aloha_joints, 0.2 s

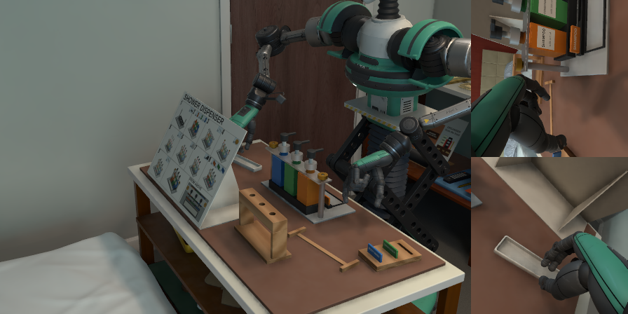R joints 65 63 -85 123 35 -58 61, 449 -165 878, 0 0 -100, 98 21 0, 14, tips 15 33 124, 24 61 125, 6 61 125, -10 40 66, -22 39 60. L joints 65 105 -93 135 25 -27 15, 387 369 912, 38 40 -83, -72 69 0, 43, tips 15 -7 124, 15 -86 125, 6 -43 74, -10 -40 66, -21 -39 60. Torso joints 296. Base. Camera 1292 1424 1627, -42 -82 -40, -89 46 -1
[1.142, 1.827, -1.619, 2.350, 0.431, -0.463, 0.265, 0.45, 0.015, -0.007, 0.124, 0.015, -0.086, 0.125, 0.006, -0.043, 0.074, -0.010, -0.040, 0.066, -0.021, -0.039, 0.060, 1.143, 1.105, -1.486, 2.143, 0.617, -1.006, 1.067, 0.14, 0.015, 0.033, 0.124, 0.024, 0.061, 0.125, 0.006, 0.061, 0.125, -0.010, 0.040, 0.066, -0.022, 0.039, 0.060, 0.296, 0.000, 0.000, 0.000]

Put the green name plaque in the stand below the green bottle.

[1.211, 1.792, -1.647, 2.336, 0.344, -0.707, 0.531, 0.45, 0.015, -0.007, 0.124, 0.015, -0.086, 0.125, 0.006, -0.043, 0.074, -0.010, -0.041, 0.066, -0.022, -0.039, 0.059, 1.143, 1.105, -1.486, 2.141, 0.618, -1.006, 1.066, 0.14, 0.015, 0.033, 0.124, 0.024, 0.061, 0.125, 0.006, 0.061, 0.125, -0.010, 0.040, 0.067, -0.021, 0.039, 0.060, 0.296, 0.000, 0.000, 0.000]
